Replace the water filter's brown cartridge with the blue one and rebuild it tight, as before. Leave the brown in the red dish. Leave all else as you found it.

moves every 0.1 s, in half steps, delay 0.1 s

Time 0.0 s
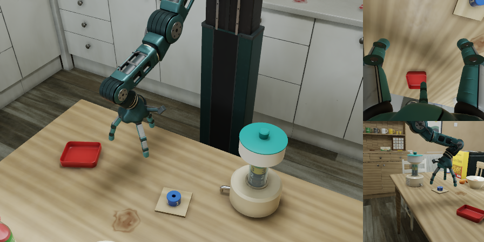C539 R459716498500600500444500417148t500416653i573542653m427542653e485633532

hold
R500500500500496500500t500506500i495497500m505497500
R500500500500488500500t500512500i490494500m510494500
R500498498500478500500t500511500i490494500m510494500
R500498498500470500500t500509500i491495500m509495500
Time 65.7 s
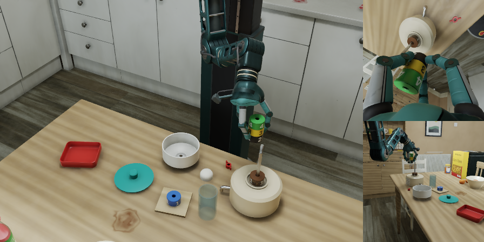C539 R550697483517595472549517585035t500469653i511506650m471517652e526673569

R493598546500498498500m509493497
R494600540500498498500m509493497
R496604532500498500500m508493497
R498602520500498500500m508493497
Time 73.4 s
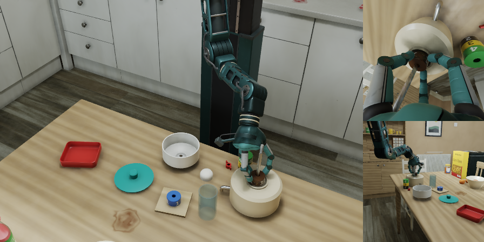C539 R552724465517594472551516585040t500468653i516509652m470517653e530670558

hold
Rt500508498i495497498m510495497
Ri497498499
hold
Rt500505498i499500500m507496498
hold
R500490500
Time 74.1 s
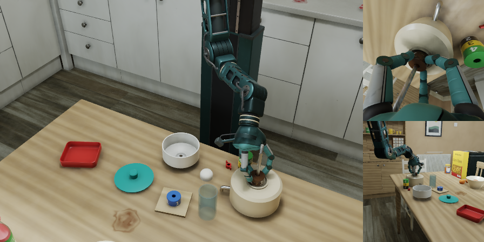C539 R552724465517594472551516585035t500468653i511506650m471517653e530670558

R500474500
R500452500t500507498i498499499m508495497
R500430500i497499498m509495497
R500418500t500508498i497498498m510494497
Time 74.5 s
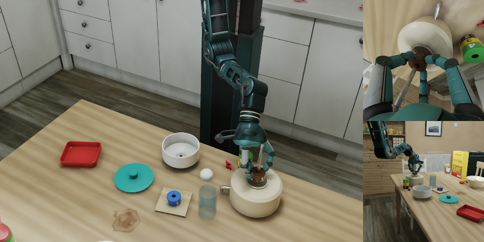C539 R552718465517594472551516585036t500468652i511506651m471517653e530670558

R500416500
R500416500m509494497
R500416500m509494497
R500420500
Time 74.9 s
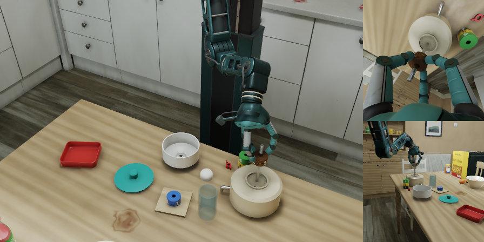C539 R552701465517594472551516585035t500468653i511506650m471517653e531669555

R500428500
R489442502500504500500
R472460509500512500500
R447478518500518500500
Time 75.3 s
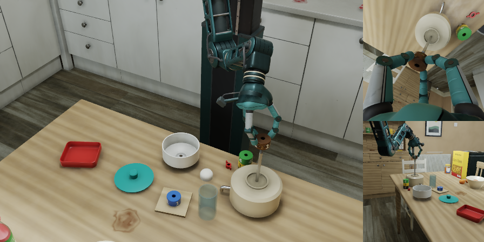C539 R552685465516594471552516584035t500468653i511506650m471517653e533667550

R419492527502524500500
R402502531502528500500
R398514533500528500500
R400524533500528502500
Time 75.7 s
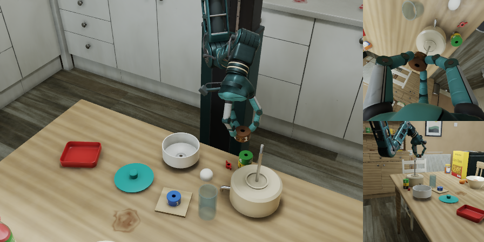C539 R536682470512595470565516574035t500468653i511506650m471517653e528669553

R404530532500528502500
R404534532500528500500m509493497
R404538532500528500500i497499499m509493497
R406538532500528502500i497499499m509493497
